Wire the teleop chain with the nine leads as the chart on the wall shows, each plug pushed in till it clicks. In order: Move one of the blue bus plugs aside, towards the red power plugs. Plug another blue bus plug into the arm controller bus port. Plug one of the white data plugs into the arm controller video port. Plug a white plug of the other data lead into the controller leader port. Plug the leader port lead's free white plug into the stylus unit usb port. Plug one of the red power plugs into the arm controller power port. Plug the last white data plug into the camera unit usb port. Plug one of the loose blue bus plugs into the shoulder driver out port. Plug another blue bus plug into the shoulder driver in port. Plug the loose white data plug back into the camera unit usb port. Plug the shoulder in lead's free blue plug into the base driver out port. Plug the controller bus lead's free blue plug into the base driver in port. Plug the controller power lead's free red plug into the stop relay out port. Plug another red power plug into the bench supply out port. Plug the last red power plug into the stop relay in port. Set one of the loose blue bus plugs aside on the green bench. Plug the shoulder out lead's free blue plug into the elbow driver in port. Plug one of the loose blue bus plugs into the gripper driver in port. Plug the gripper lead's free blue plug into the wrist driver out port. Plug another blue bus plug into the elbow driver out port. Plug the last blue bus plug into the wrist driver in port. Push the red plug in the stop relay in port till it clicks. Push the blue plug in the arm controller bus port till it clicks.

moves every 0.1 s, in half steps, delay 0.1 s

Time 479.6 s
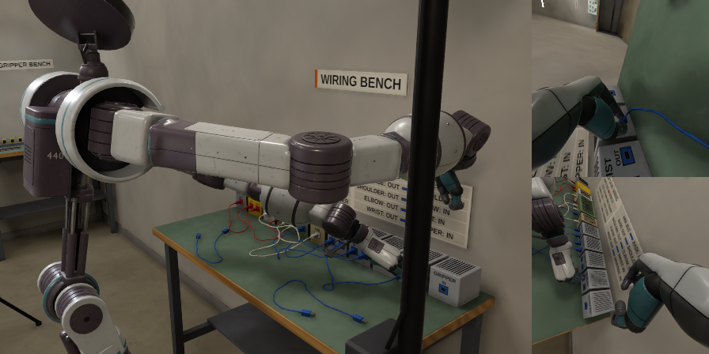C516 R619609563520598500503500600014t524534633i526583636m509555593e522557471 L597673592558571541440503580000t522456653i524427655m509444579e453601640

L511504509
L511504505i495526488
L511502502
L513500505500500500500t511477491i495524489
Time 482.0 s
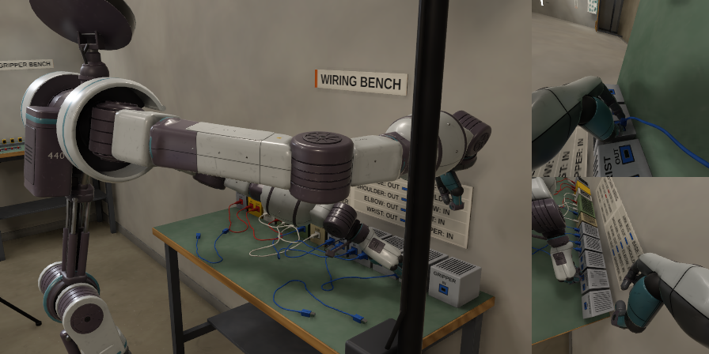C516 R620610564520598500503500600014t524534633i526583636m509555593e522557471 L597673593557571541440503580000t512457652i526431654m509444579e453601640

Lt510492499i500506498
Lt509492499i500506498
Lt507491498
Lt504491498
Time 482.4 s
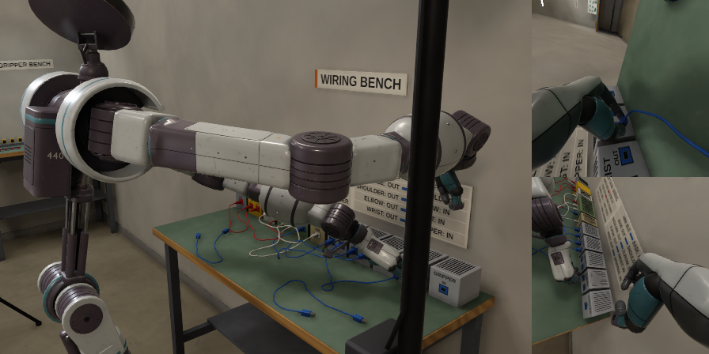C516 R619610563520598500503500600014t524534633i526583636m509555593e522557471 L596673592557571541440503580002t516459653i525428655m509444579e452602640

hold
Lt502491498i501509497
L500498500
hold
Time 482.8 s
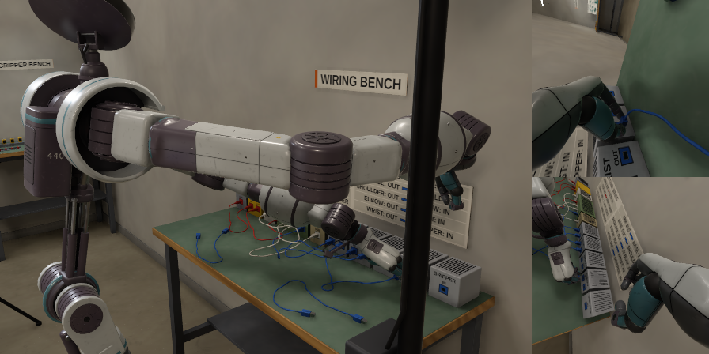C516 R619610563520598500503500600014t524534633i526583636m509555593e522557471 L596673592557571541440503580002t516459653i525429655m509444579e452602640

hold
hold
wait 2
L498500497499498498500
L497500492495494496500e494514502
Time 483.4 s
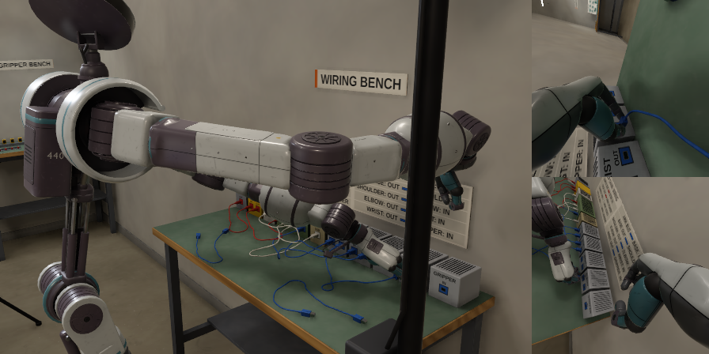C516 R619610563520598500503500600014t524534633i526583636m509555593e522557471 L596673592557571541440503580002t515459653i525429655m509444579e452602640

L499500491494492494500e491522497
L501496494493490493500e488524493
L503496498494492494500
L506498501
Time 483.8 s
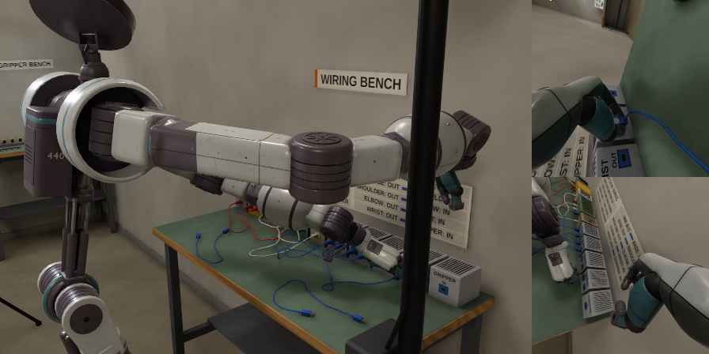C516 R619609563520598500503500600014t524534633i526583636m509555593e522557471 L596673591558571541435509576002t515459653i525429655m509444579e451606640

L504502502
L505502504
L506500506
L508500504
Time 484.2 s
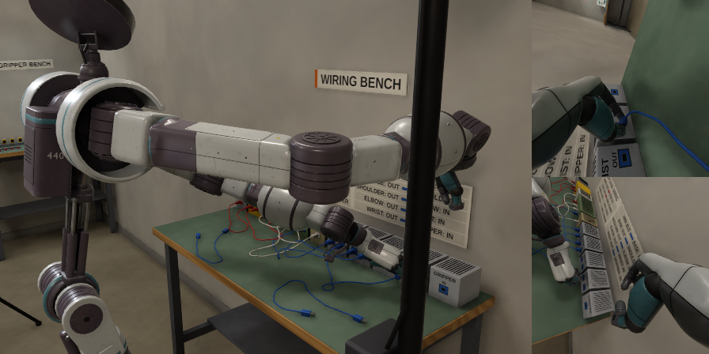C516 R619610563520598500503500600014t524534633i526583636m509555593e522557471 L597673592558571541435509575002t515459653i525429655m509444579e451606639

L506500506
L505500504
hold
L504500502t502489497i501509497
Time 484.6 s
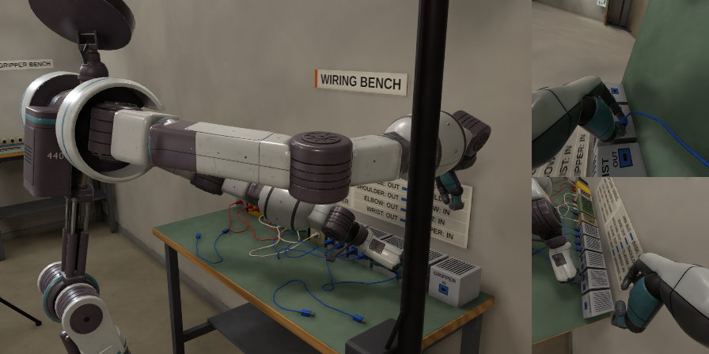C516 R619610563520598500503500600014t524534633i526583636m509555593e522557471 L598673592558571541435510575002t515459653i525429654m509444579e451606638

Lt501487496i501511496
Lt501485496i502513496
Lt502483495i502515495
Lt504481494i503516494
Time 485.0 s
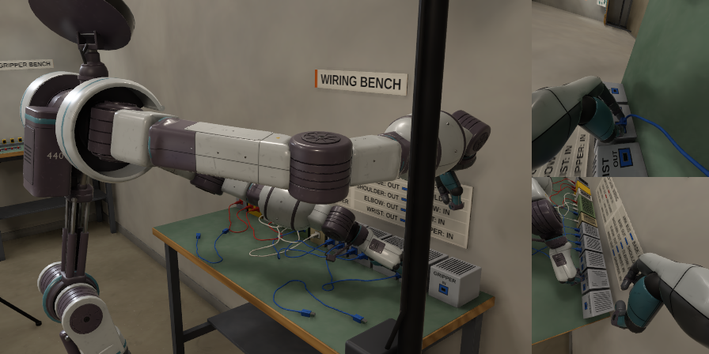C516 R619609563520598500503500600014t524534633i526583636m509555593e522557471 L598673592558571541435510575001t512459652i525431654m509444579e451606638

Lt505480494
hold
Lt506482495
hold
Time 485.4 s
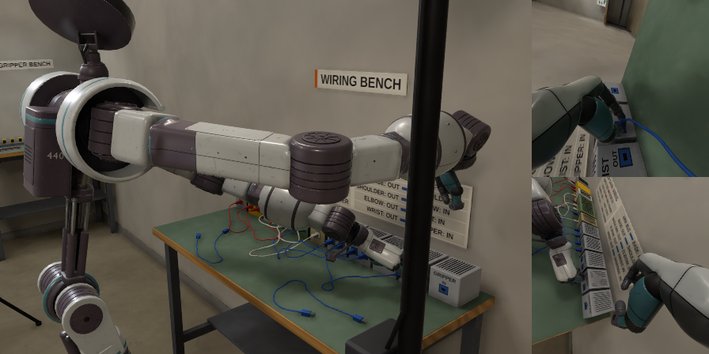C516 R619610563520598500503500600014t524534633i526583636m509555593e522557471 L598673592558571541435509575000t510457652i527432654m509444579e452606638

hold
L490500492
L476500482i500513495
L465504473t508486497i500510496
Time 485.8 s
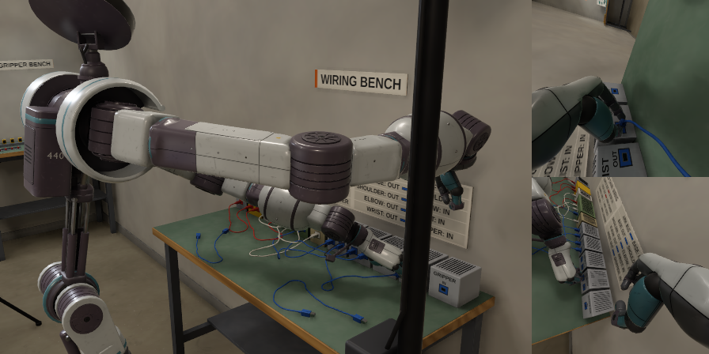C516 R619610563520598500503500600014t524534633i526583636m509555593e522557471 L597673591558571541435509575000t509457651i527432654m509444579e451606638

L462504473t510492499i500505498
L465502473t510493500i500504499
L471504479
L484504487
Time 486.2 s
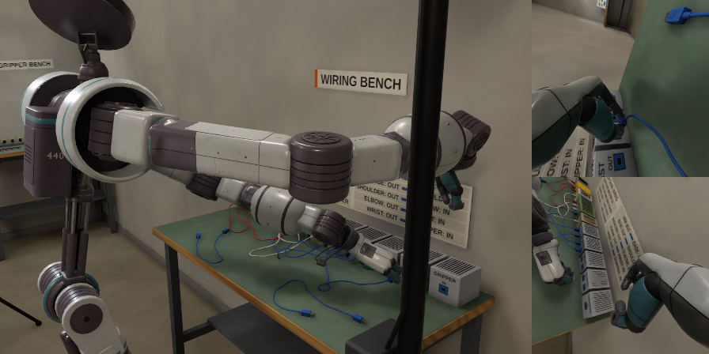C516 R619609563520598500503500600014t524534633i526583636m509555593e522557471 L589674586558571541435510575001t513458653i525429655m509444579e447611641

Lt504492498
hold
hold
hold
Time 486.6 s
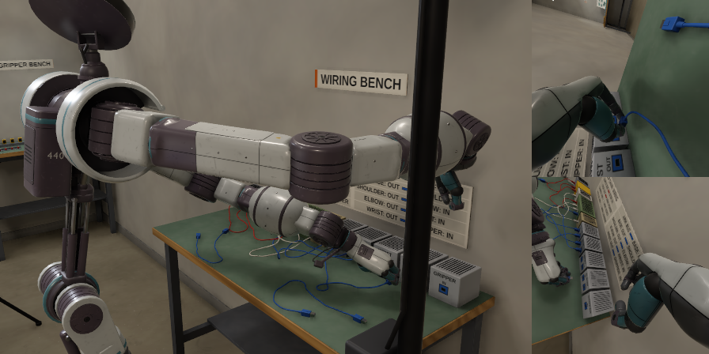C516 R619610563520598500503500600014t524534633i526583636m509555593e522557471 L588674585558571541435510575002t514459653i524428655m509444579e446613642

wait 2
L486504493502498503500
L469508487505494504500
L457512483506492506500
L457512483506490506500i501509497
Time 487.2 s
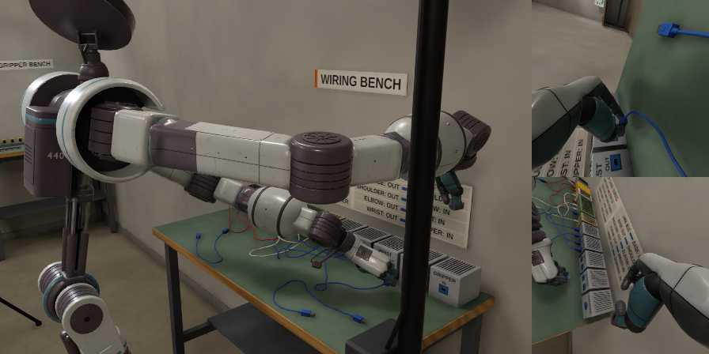C516 R619610563520598500503500600014t524534633i526583636m509555593e522557471 L585675584556571543434507574002t514459653i524428655m509444579e445614642

L467510486506492506500
L475514488505494504500t503490497i502510496e498508497
Lt504492498i501507498
L496504498
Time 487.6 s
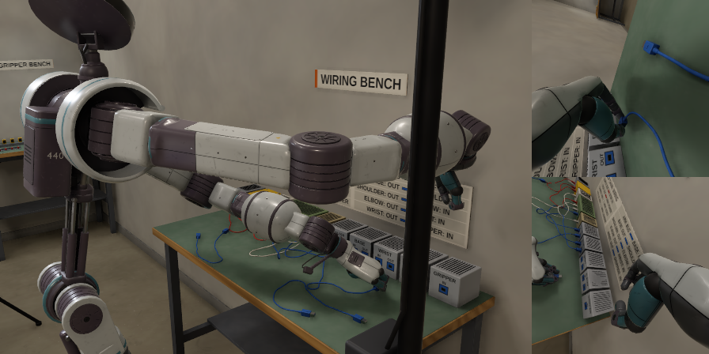C516 R619609563520598500503500600014t524534633i526583636m509555593e522557471 L578677581551571548430502571002t514459653i524429654m509444579e443618641

hold
hold
L498500501
hold
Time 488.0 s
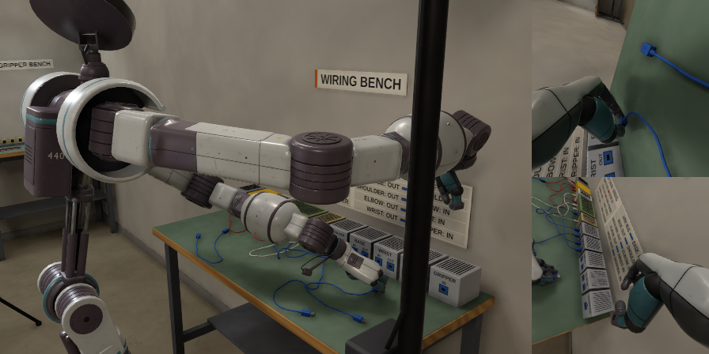C516 R619610563520598500503500600014t524534633i526583636m509555593e522557471 L577678581551571549429502571002t514459653i524429655m509444579e443618641

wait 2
L500504500
L501508502
L501512502501500502500
L500512500
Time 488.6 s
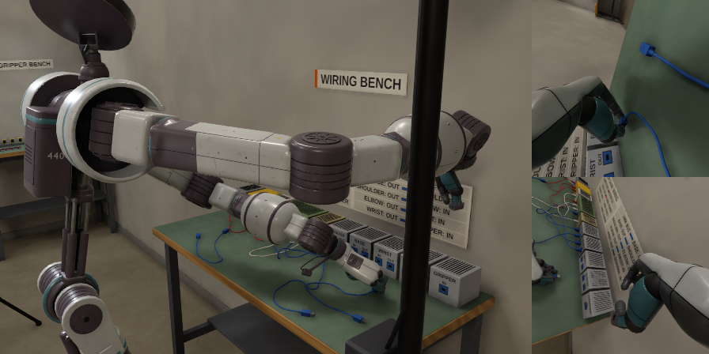C516 R619610563520598500503500600014t524534633i526583636m509555593e522557471 L577679581551571549429502571002t514459653i524429655m509444579e443618641

L499510498
hold
L500502500
hold
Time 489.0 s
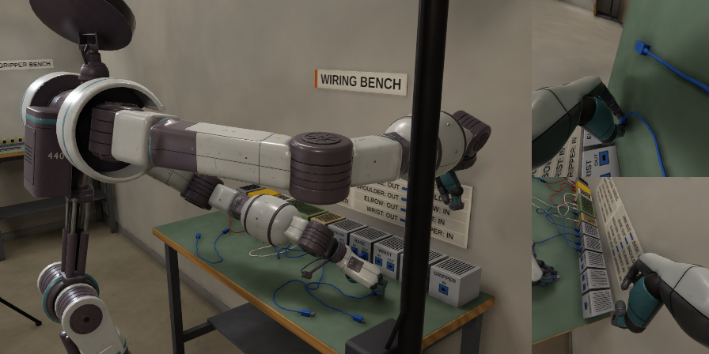C516 R619610563520598500503500600014t524534633i526583636m509555593e522557471 L577681581550571549429501571002t514459653i524429655m509444579e443619640

L500502500
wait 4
Lt503493499i501506498
Lt501497499i500502499
Lt500501500i500499500
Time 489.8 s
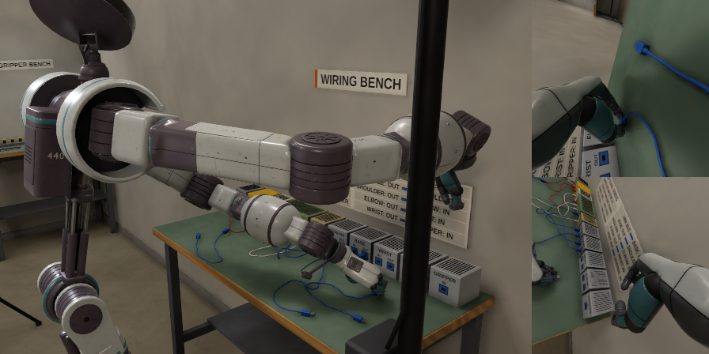C516 R619610563520598500503500600014t524534633i526583636m509555593e522557471 L577681581550571549429501571002t514459653i524429655m509444579e443619640

hold
Li500499500
Lt501501500i500499500
Lt501502500i500497500
